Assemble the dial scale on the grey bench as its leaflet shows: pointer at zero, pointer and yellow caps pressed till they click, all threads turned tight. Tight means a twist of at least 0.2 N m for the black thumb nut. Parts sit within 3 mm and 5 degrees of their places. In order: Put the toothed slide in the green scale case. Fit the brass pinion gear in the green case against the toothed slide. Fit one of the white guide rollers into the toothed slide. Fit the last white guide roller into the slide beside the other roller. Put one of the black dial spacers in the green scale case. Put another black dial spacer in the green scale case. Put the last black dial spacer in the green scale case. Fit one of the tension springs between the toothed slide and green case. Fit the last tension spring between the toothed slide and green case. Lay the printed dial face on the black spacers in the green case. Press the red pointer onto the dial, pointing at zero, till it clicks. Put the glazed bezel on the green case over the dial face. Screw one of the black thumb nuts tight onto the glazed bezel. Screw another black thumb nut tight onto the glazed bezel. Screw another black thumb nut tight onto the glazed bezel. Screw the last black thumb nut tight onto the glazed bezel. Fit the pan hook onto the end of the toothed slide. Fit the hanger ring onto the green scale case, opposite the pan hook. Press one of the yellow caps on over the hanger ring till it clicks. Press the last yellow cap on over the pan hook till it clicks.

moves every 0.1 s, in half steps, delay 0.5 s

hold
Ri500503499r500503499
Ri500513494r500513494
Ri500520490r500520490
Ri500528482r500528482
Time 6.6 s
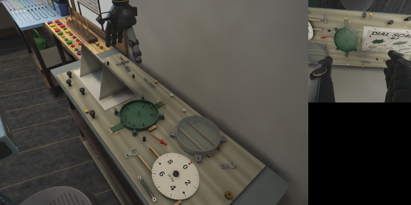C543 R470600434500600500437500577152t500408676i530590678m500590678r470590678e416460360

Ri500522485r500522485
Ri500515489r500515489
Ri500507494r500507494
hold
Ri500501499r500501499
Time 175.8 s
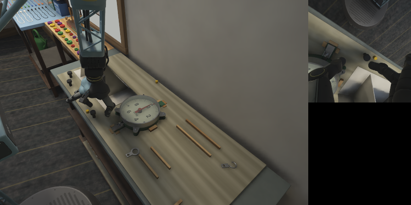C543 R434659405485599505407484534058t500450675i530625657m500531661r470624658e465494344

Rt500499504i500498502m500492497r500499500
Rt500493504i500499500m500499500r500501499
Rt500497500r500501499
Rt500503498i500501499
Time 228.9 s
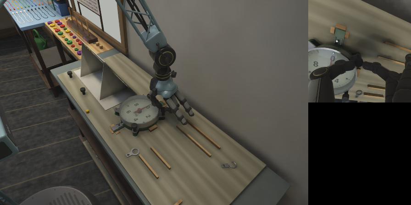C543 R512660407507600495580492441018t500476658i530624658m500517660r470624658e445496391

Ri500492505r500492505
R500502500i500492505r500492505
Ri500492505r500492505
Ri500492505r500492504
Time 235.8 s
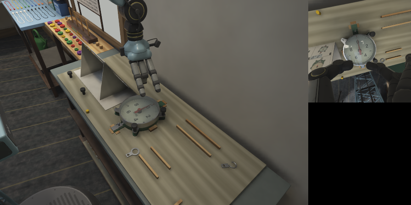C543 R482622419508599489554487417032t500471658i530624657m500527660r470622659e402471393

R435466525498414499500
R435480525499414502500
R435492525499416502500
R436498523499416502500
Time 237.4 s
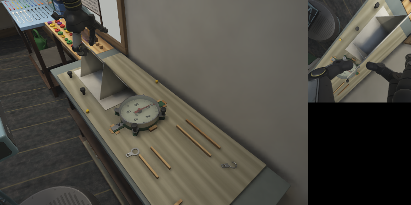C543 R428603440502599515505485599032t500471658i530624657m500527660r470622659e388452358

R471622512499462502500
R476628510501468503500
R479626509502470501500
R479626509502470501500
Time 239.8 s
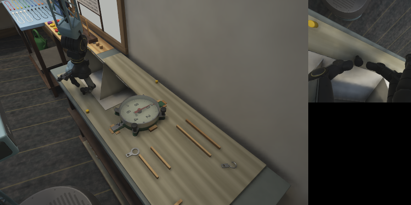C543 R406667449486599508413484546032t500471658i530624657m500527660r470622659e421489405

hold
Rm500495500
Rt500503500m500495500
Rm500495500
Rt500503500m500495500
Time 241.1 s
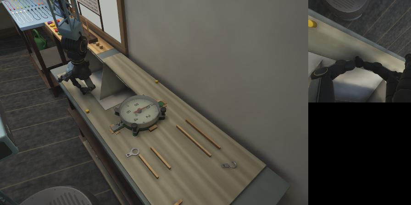C543 R406668449486599508413484546019t500477658i530622659m500519660r470620661e421490406

R500498500
R502482501t500507496i500493505m500489495r500503498
R503460499e484468476
R505430498t500508496m500488494r500503498e477448456
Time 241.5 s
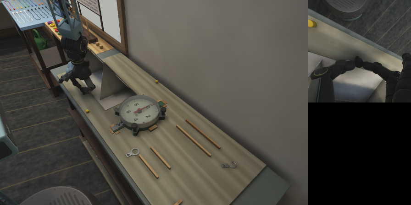C543 R406668449486599508413484546018t500477658i530617663m500519660r470614666e421490406

R509408499500502500500i500496503m500487494e477434436
R514388497t500509496i500495503m500486493r500499501e477426419
R517378496498502499500
R520374498498504499500t500510495m500484492r500498501
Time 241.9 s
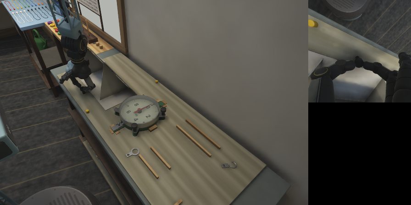C543 R406664449486599508413484546018t500477658i530610668m500519660r470613667e420487403

R523376497499506502500t500511494i500497501r500498501
R530376495499506502500i500496502m500483491r500498502
R535376495499506502500t500512494i500496502m500482490r500494504
R538378496497508501500
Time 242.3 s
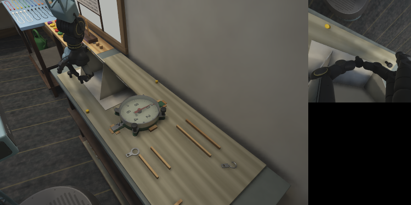C543 R409642449487599508413485547018t500477658i530605671m500519660r470614666e414472387

R546384498497510501500t500513493i500496502m500481489r500495503
R570406492499514502500i500496502m500480489r500496502
R593434489499518502500i500496502r500496502
R613476488497522501500r500495502
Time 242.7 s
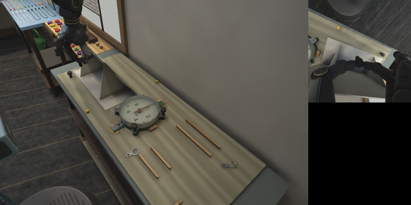C543 R414616448487599509415484551018t500477658i530601673m500519660r470610668e406459368

R621514490498524499500i500498501r500495502
R618546488500524500500i500498501r500495502
R609564487500522500500r500494503
R598582489500520500500
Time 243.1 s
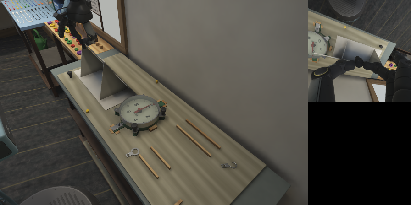C543 R428596447488599510421484559018t500477659i530597675m500519660r470604672e401454357

R586598490501516498500
R577606491501514498500e570552544
R574606489501516498500e569556544
R572606493501516498500e572562541
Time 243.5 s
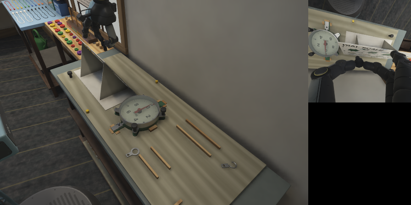C543 R452602444488599511432484571018t500477659i530595676m500519660r470598675e413460361

R570608492502514496500e574566535
R568604492502514496500
R562594491501512498500
R549574492501510498500
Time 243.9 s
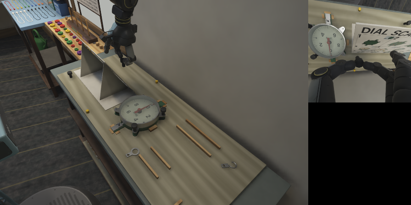C543 R469623443489599512441484579018t500477659i530595676m500519660r470595676e429471370

R536554496501508498500
R520536498
R513528499501502498500
R509524499
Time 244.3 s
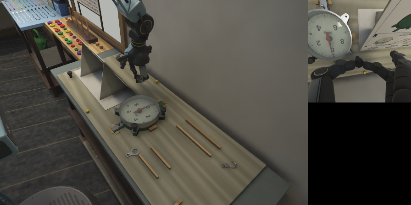C543 R483644441491599513449484584018t500477659i530595676m500519660r470595677e445485376

R503522499
R500514500
hold
hold
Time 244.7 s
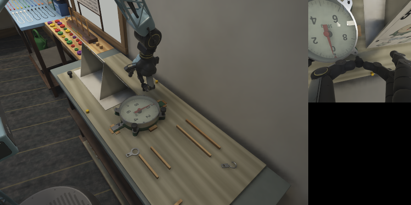C543 R488653440492599514452484586018t500477659i530595676m500519660r470595677e450491378

hold
hold
hold
hold
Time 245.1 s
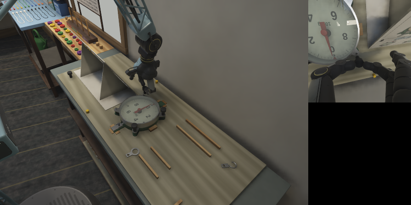C543 R489656440492599514452484586018t500477659i530595676m500519660r470595677e452494379

R490500492502502501500
R482502486504502502500
R486502488
R495502496
R499504502
R502504501
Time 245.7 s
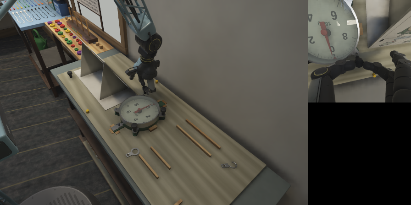C543 R489656440492599514452484586018t500477659i530595676m500519660r470595677e452494379

R502502501
R502502501
R501502503
R502504501
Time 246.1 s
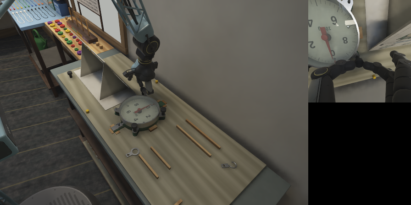C543 R486657439492598516453482586018t500477659i530595676m500519660r470595677e452493377

R500510500
R499514497
hold
hold
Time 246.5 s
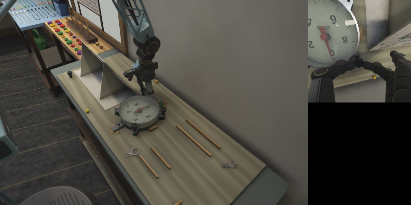C543 R487658439492598515453482586018t500477659i530595676m500519660r470595677e453493377

hold
hold
R500500500
hold
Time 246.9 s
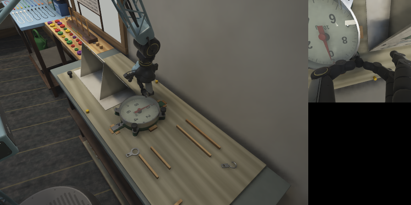C543 R487660439492598516453482586018t500477659i530595676m500519660r470595677e454495377

hold
R500502500498544499500t500516491m500476486
R498502499496588498500t500517490m500475485
R497502501496608498500
R497502501497602501500t500513493m500480489
R497500501500564500500t500505498m500493497
R500500500500524500500t500499500m500500501
R500500500500504500500m500501500
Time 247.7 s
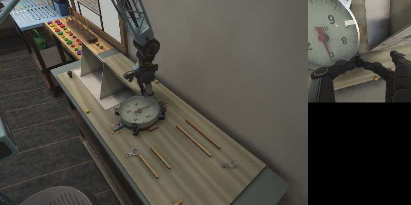C543 R487660439495599516471483594018t500477659i530595676m500519660r470595677e449493382

R500500500497502501500t500499500m500502500
R499502502488500504500t500498500m500502500
R500504504477500508500t500496500m500504500
R500508504481500505500t500496500m500505500e476522547
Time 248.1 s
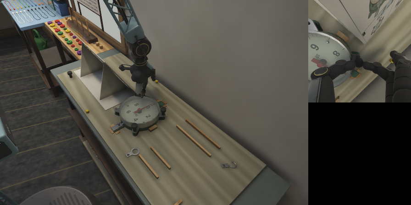C543 R487659439505599515527484595018t500477659i530595676m500518660r470595677e441491390

R498508499
R490504487t500498500m500502500
R482500482t500499500i500510495r500510495
R490500487t500500499i500515492r500516491
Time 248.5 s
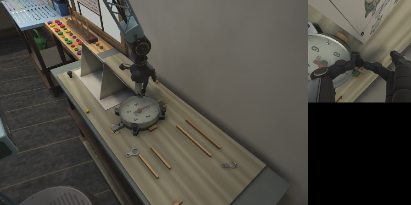C543 R487660439502599510528490595021t500476659i530595676m500520660r470595677e437493396

R508500490i500514492r500514492
R520502489m500495498
R520502482m500494498
R516502476m500492497
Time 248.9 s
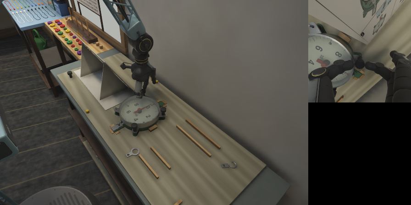C543 R486661438501600504528496596030t500472659i530595676m500526661r470595676e435493398

R515502480m500491497
R524502514m500489497
R532502548m500488496
R514502545i500503498m500495498r500503498
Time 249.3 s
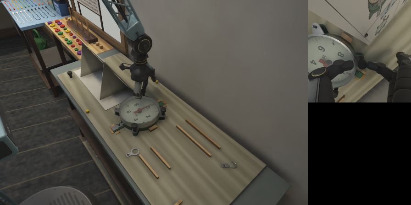C543 R487661436501600504528496596033t500472658i530610668m500529662r470609668e437493397

R487502516t500501500i500508494m500502501r500509494
R471498497i500510493m500504502r500511493
R461498499m500504502
R462500513500500500500t500502499
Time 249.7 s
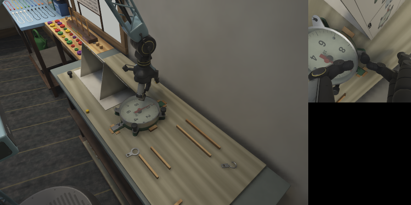C543 R491661437501600504528496596027t500472658i530610668m500523659r470610668e439496398

R467500523t500503499r500501499
R476500531t500505499r500501499
R486500529t500506498r500501499
R485502489t500508498
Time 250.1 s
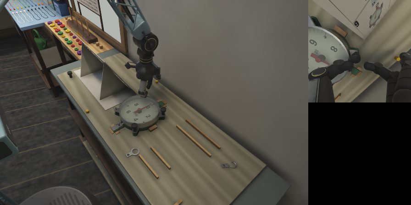C543 R491661440501600504528496596027t500472659i530617663m500522659r470618663e438496399

R481502447t500508497
R497498445t500503499i500500499
R520496474t500499500i500502498r500503497
R530502495i500503497r500505496
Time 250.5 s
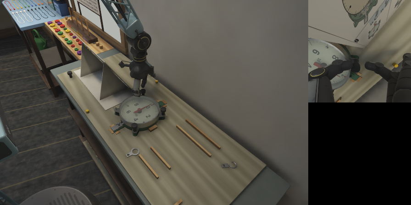C543 R483661444501600503528496596031t500469660i530621660m500524660r470619662e433495402

R532502496r500503497
R527502487m500497499
R523502481t500499500m500495498r500505496
R516502476m500493498r500508493
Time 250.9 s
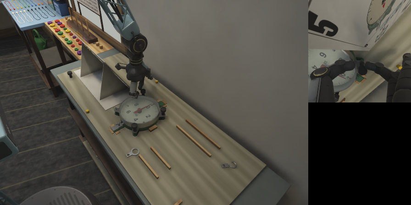C543 R481661437502600504528496596024t500476657i530620661m500524660r470618663e434492398

R513502479m500491497
R522502516m500489497r500504496e503516514
R531502550m500488496
R513502547m500495498r500502498
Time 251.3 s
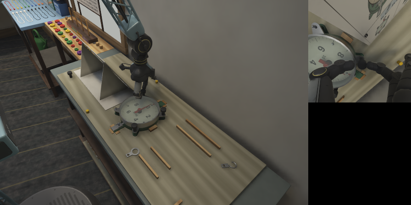C543 R487661436501600504528496596031t500474658i530623658m500529662r470617664e438494396

R487502516i500501500m500502501r500505496
R469498496
R461498501m500504501r500503497
R459500516m500502501
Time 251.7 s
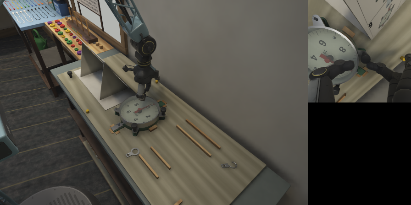C543 R492661437501600504528496596025t500474658i530623658m500523659r470622659e439496398

R467500523
R476502531t500504499
R487502527t500506498
R485502489t500508498
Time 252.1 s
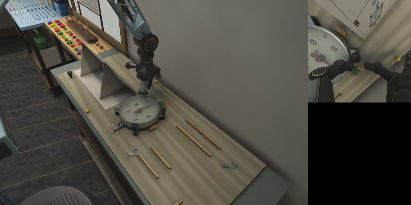C543 R490661439501600503528496596027t500472658i530625657m500522660r470625657e437496399

R481500447t500507498
R497498445
R520498474t500499500
R528502494i500500499
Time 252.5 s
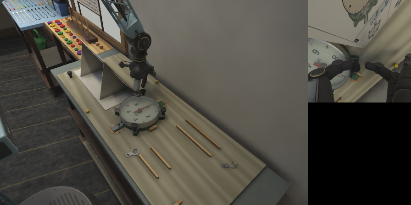C543 R484661443501600503528496596032t500469659i530624657m500524660r470625657e434495401

R532502496
R527502487i500501499m500496499
R523502481
R516502476m500493498
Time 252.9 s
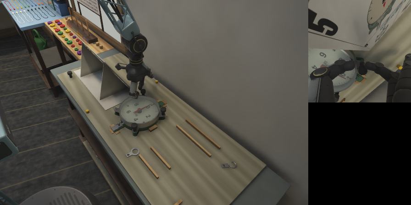C543 R481661437501600504528496596025t500476658i530624658m500524660r470625657e434493398

R513502479m500491497
R522502516m500489496
R531502550m500488496
R516502546m500494498
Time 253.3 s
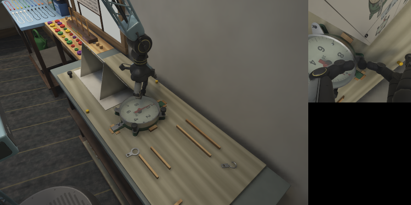C543 R487661436501600504528496596032t500474658i530625657m500530662r470625657e437494397

R487502516m500501501
R468498498m500504501
R461500501m500504502
R462500514
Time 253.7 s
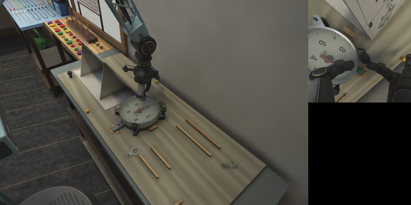C543 R491661437501600504528496596026t500474658i530625657m500523659r470625657e439497398

R467500523
R476500531t500504499
R487502527t500506498
R485502489
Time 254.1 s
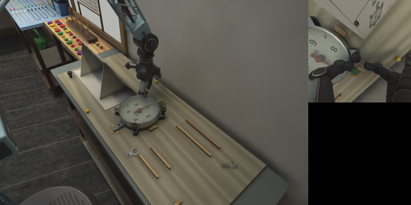C543 R490661440501600504528496596027t500472659i530625657m500522659r470625657e437496399

R480502448t500508497e497478481
R482498449t500504499
R491498479t500500501
Rt500498501
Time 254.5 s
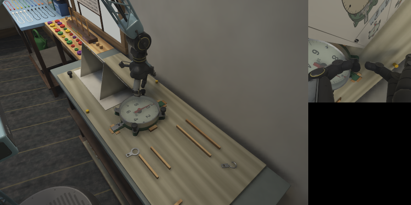C543 R483661444501600503528496596032t500469660i530625657m500524660r470625657e434495402

hold
hold
hold
R514500497
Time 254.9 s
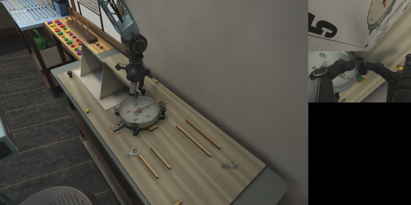C543 R480661437501600504528496596024t500476657i530625657m500524660r470625657e433492399

R528500494
R533500494
R533500494
R526500489m500495498
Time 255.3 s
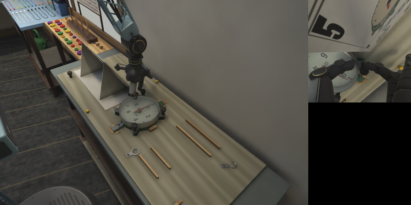C543 R480662437501600504528496596026t500474658i530625657m500524660r470625657e433492399

R520500482
R516502476m500492497
R513502479m500491497
R522502514m500489496
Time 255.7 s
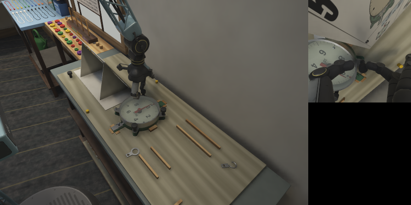C543 R484662437501600504528496596031t500474658i530625657m500529662r470625657e436494398

R529502549m500488496
R514500545m500495498
R487500516m500502501
R471498497m500504502
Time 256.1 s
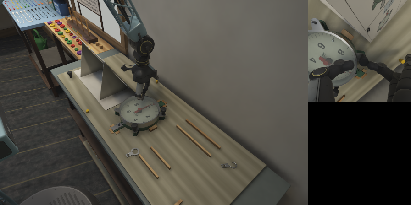C543 R489662434501600504528496596033t500474658i530625657m500531662r470625657e438494396

R462500502
R462500514
R467500523
R476500531t500504498
